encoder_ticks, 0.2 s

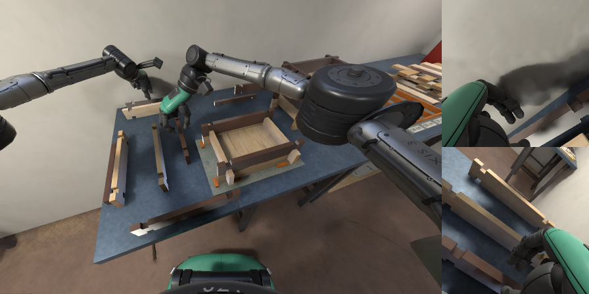R joints 99 -3 -96 46 128 -70 -69, 529 145 72, 0 -1 -100, -35 94 -1, 28, tips 15 25 124, 23 68 125, 6 68 126, -10 40 66, -21 39 60. L joints 99 38 -100 57 62 -49 50, 747 318 72, 13 4 -99, -95 -28 -13, 28, tips 15 -25 124, 24 -68 125, 7 -68 125, -10 -41 66, -21 -39 59. Torso joints 224. Base. Head 0 41. Camera 147 0 420, 65 0 -76, 0 -100 0
3169,2010,961,2569,3502,1250,1267,28,15,25,124,23,68,125,6,68,126,-10,40,66,-21,39,60,3178,2475,916,2702,2756,1488,2618,28,15,-25,124,24,-68,125,7,-68,125,-10,-41,66,-21,-39,59,224,0,0,2048,2049,2517

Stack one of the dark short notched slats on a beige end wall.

3163,2012,959,2572,3499,1258,1270,22,15,30,124,23,64,125,6,62,125,-10,40,66,-21,39,59,3178,2475,916,2701,2756,1488,2617,28,15,-25,124,24,-68,125,7,-68,125,-10,-41,65,-21,-39,59,224,0,0,2048,2048,2516
